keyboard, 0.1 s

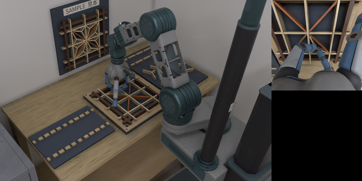R -46 907 1091, 0 100 1, -100 0 3, 9, tips 0 -14 158, 129 0 133, 0 13 157, -126 0 136. Base. Camera 1759, 3 64 77, 100 -5 0

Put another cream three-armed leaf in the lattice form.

> d1 r6 w1 x1
